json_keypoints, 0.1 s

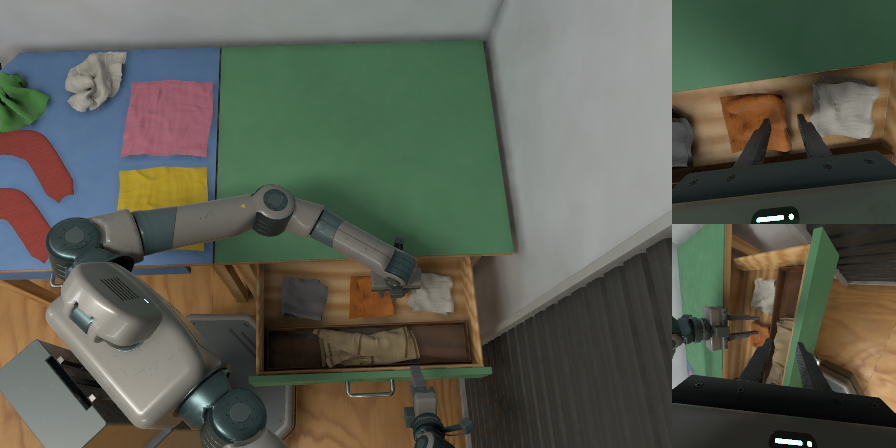R 428 -443 855, 44 47 -77, -51 -57 -64, 45. L 580 -240 727, 2 -2 -100, 74 -67 3, 49. Base. Camera 191 -387 2357, 24 23 -94, 71 -71 1
{"right": {"points": [375.5, -499.5, 946.7, 444.7, -424.6, 875.7, 411.7, -461.9, 833.9]}, "left": {"points": [578.0, -237.0, 847.2, 605.8, -262.8, 728.3, 554.5, -216.3, 726.3]}, "base": [0.0, 0.0, 0.000]}

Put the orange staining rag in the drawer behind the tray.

{"right": {"points": [375.5, -499.5, 946.6, 444.7, -424.6, 875.5, 411.7, -461.9, 833.8]}, "left": {"points": [574.3, -232.4, 869.9, 611.2, -265.3, 752.0, 545.8, -206.1, 748.0]}}
